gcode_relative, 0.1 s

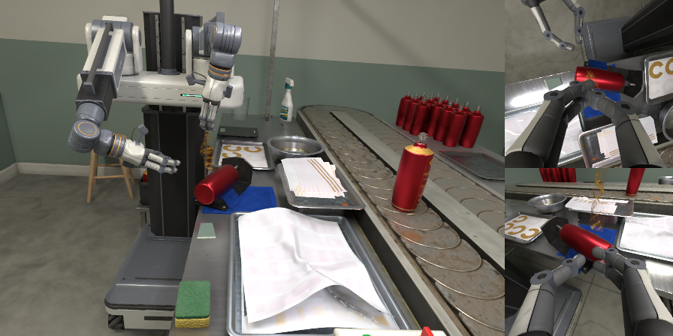R 423 99 153, -34 85 -40, 92 38 1, 10, tips 0 -14 146, 12 13 147, -12 13 146. L 423 203 274, -20 -18 -96, -96 25 15, 0, tips 0 -1 143, 12 0 146, -12 5 143. Camera 1325 284 529, -92 5 -38, 3 100 7

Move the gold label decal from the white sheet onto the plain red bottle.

T1 G91 G1 X0.0 Y0.0 Z0.0 A0.0 B0.0 C0.0 S10.6
T2 G91 G1 X3.6 Y-2.2 Z5.3 A0.1 B-1.1 C0.2 S0.0
